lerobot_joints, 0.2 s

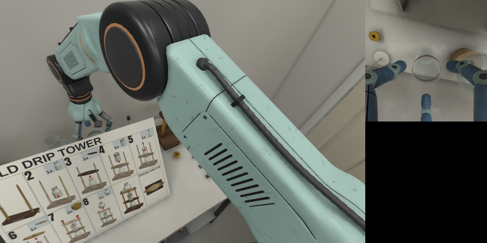R joints -18 55 63 -3 56 -53, 597 199 138, -1 0 -100, 31 95 0, 74, tips 0 -45 147, 39 23 147, -39 22 146. Torso joints 285. Base. Camera 118 194 657, 54 -43 -72, -51 -85 13
{"j1.pos": -17.8, "j2.pos": 54.7, "j3.pos": 63.2, "j4.pos": -2.5, "j5.pos": 55.6, "j6.pos": -52.9, "grip.pos": 52, "thumb_x.pos": 0.0, "thumb_y.pos": -44.9, "thumb_z.pos": 146.7, "index_x.pos": 38.7, "index_y.pos": 22.7, "index_z.pos": 146.6, "middle_x.pos": -38.9, "middle_y.pos": 22.5, "middle_z.pos": 146.5, "t1.pos": 284.9, "forward.pos": 0.0, "left.pos": 0.0, "turn_left.pos": 0.0}

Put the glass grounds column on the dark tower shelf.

{"j1.pos": -17.7, "j2.pos": 56.3, "j3.pos": 63.6, "j4.pos": -2.3, "j5.pos": 52.9, "j6.pos": -53.1, "grip.pos": 52, "thumb_x.pos": 0.0, "thumb_y.pos": -44.5, "thumb_z.pos": 147.0, "index_x.pos": 39.0, "index_y.pos": 22.9, "index_z.pos": 146.7, "middle_x.pos": -39.2, "middle_y.pos": 22.7, "middle_z.pos": 146.5, "t1.pos": 284.9, "forward.pos": 0.0, "left.pos": 0.1, "turn_left.pos": 0.0}
